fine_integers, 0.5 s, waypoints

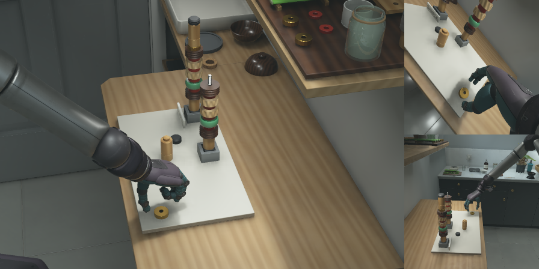R 575 -67 57, 0 0 -100, 73 68 0, 55, tips 15 12 124, 24 82 125, 6 81 125, -9 40 66, -21 39 59. Base. Camera 815 -1091 1061, -12 78 -62, 99 15 1
57472,-6673,5689,-12581,-28771,2,5461,1512,1200,12448,2352,8183,12536,603,8137,12533,-948,4029,6561,-2117,3926,5921,0,0,0

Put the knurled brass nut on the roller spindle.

57306,-6578,2871,-12583,-28771,1,3698,1524,2050,12452,2350,7200,12540,599,7140,12532,-950,4030,6569,-2123,3939,5945,-3,-4,0
